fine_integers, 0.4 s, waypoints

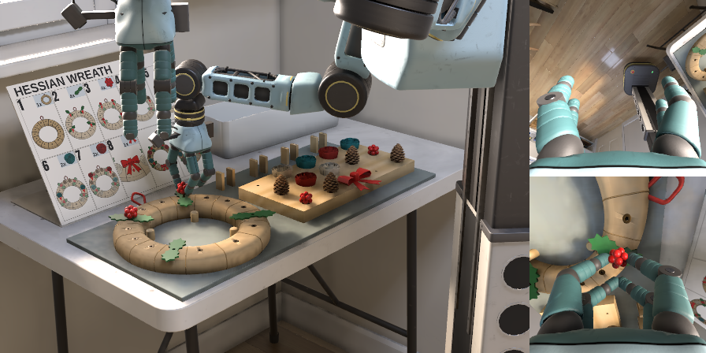R 415 -367 70, 2 -2 -100, 58 -82 3, 18, tips 18 -17 130, 19 18 131, -19 6 127, -19 -4 127. L 428 306 442, 0 0 -100, 0 -100 0, 112, tips 19 66 131, 19 -66 131, -19 -66 131, -19 66 131. Base. Camera 341 1297 754, -4 -93 -37, -100 5 -1
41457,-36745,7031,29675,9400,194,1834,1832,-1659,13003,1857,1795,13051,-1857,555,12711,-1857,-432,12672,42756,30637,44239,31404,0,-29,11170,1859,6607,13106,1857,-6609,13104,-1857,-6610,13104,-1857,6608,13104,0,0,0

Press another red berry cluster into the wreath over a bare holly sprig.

41411,-36715,4942,29660,9398,232,338,1932,541,12003,1657,-1812,10947,-1857,-1745,11211,-1857,1868,11172,42677,30717,44248,31401,1,-32,11170,1859,6607,13106,1857,-6609,13104,-1857,-6610,13104,-1857,6608,13104,2,3,1
